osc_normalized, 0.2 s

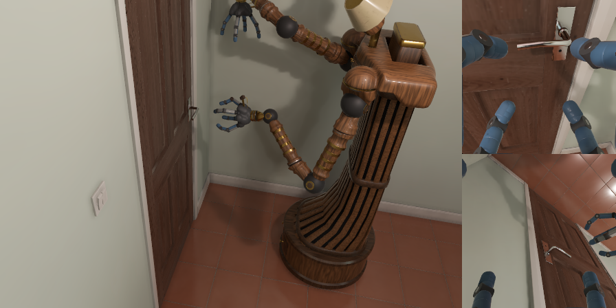R 721 -322 1378, -6 9 -99, 9 99 9, 195, tips 0 -110 179, 109 0 179, 0 109 179, -109 0 179. L 742 64 1060, 97 -15 -20, 4 -70 71, 102, tips 0 61 179, 61 0 179, 0 -61 179, -61 0 179. Camera 372 1924 2239, 13 -78 -61, -98 -19 5

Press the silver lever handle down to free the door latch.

[0.000, 0.000, 0.000, 0.000, 0.000, 0.000, -1.00, 0.000, 0.000, 0.000, 0.000, 0.000, 0.000, 0.000, 0.000, 0.000, 0.000, 0.000, 0.000, -0.001, -0.028, 0.020, 0.000, 0.000, 0.000, -0.05, 0.000, 0.000, 0.000, 0.000, 0.000, 0.000, 0.000, 0.000, 0.000, 0.000, 0.000, 0.000]
